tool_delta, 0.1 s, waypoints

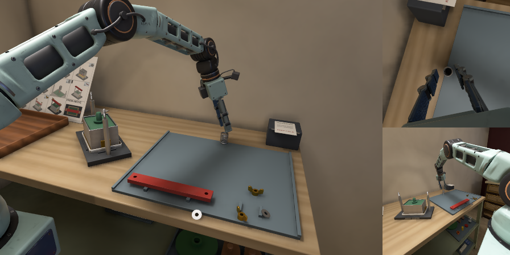R 140 350 847, 36 93 8, 22 0 -98, 45. Base. Camera 440, 2 40 92, 100 -5 0

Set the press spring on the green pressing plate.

R498500503500500500500 B500500500
